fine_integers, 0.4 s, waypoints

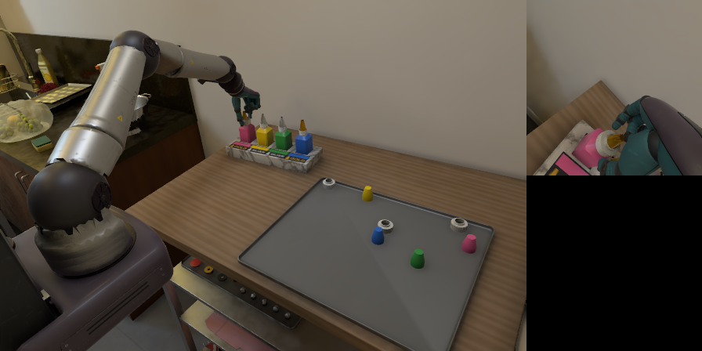R 765 278 119, 0 -2 -100, 97 24 -1, 29, tips 15 16 124, 15 78 126, 6 43 76, -10 41 65, -21 39 60. Base. Camera -98 -552 627, 63 57 -53, 62 -78 -11
76477,27830,11865,19357,24633,-274,2919,1476,1626,12434,1506,7753,12565,578,4339,7551,-1015,4135,6488,-2129,3902,5969,0,0,0

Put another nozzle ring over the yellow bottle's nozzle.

76337,27306,18576,20678,23447,-224,2988,1497,1532,12433,1490,7783,12564,577,4339,7451,-1017,4049,6492,-2092,3911,5993,-13,-20,0
